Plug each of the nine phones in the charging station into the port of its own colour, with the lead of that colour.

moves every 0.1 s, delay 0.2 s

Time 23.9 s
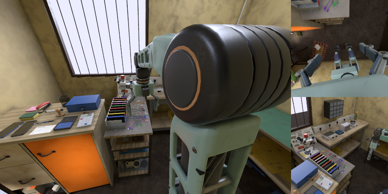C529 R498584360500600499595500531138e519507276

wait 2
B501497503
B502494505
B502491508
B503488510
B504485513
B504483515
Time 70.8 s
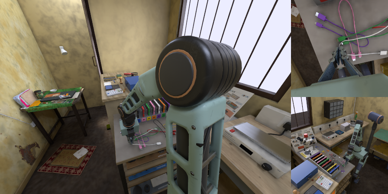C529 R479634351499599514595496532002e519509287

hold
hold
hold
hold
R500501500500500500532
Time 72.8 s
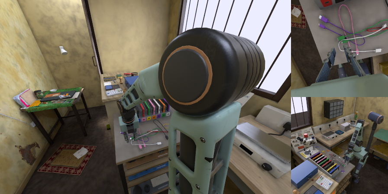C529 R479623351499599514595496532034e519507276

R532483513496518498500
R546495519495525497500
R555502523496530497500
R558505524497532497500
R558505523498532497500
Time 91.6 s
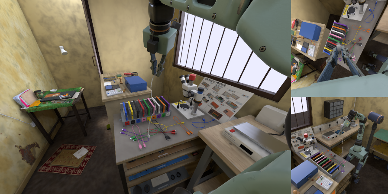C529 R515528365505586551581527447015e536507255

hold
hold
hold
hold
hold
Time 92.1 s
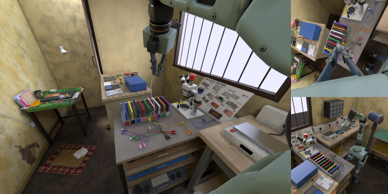C529 R515528365505586551581527447015e536507255

hold
hold
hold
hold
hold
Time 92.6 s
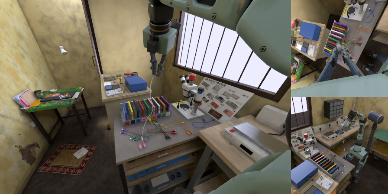C529 R515528365505586551581527447015e536507255

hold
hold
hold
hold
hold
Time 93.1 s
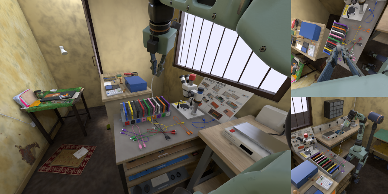C529 R515528365505586551581527447015e536507255

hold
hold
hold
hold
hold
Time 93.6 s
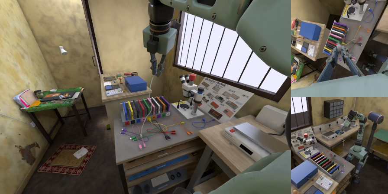C529 R515528365505586551581527447015e536507255

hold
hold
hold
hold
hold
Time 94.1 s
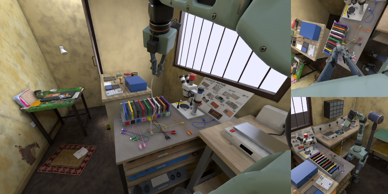C529 R515528365505586551581527447015e536507255

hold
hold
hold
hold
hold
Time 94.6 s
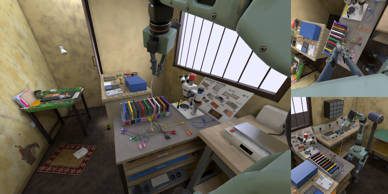C529 R515528365505586551581527447015e536507255

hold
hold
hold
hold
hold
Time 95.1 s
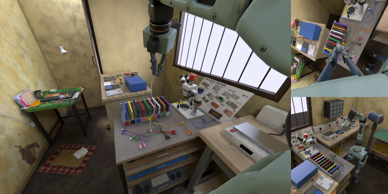C529 R515528365505586551581527447015e536507255

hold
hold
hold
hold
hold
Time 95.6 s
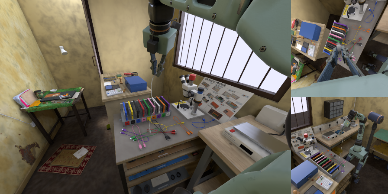C529 R515528365505586551581527447015e536507255

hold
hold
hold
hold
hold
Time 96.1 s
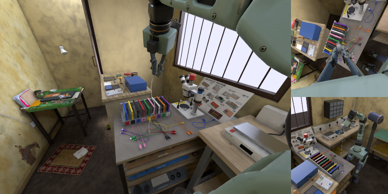C529 R515528365505586551581527447015e536507255

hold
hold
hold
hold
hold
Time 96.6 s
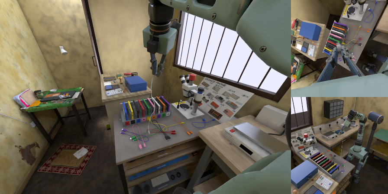C529 R515528365505586551581527447015e536507255

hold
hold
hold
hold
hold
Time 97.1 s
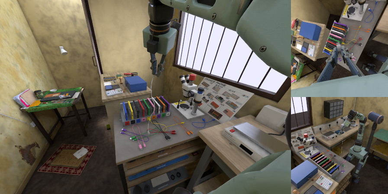C529 R515528365505586551581527447015e536507255

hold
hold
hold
R502506497497501498500
R503513495493503496500
R506522495488504493500
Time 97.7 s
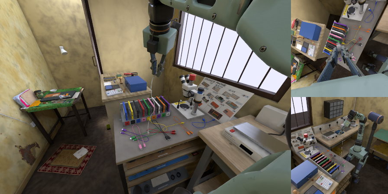C529 R515528365506586551581526447015e535507256

R509530496484505490500
R513540499482505488500
R516548503480504487500
R518550511481501488500
R520551518483497490500
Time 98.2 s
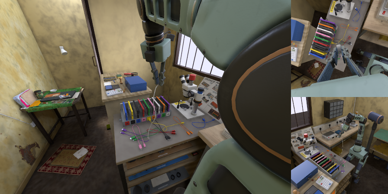C529 R520544363524594526578497438015e525506268

R521551523486492494500
R521549525488488498500
R521548526491485501500
R521549528493482504500
R521547528495479507500
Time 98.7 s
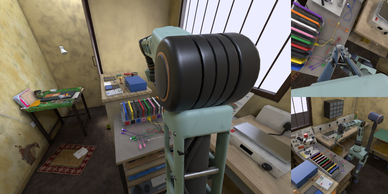C529 R530571374534594502583471453015e514510287

R521547529498477509500
R521547529501477511500
R522547528504476512500e511508520
R524546527507476512500
R524545526510478511500
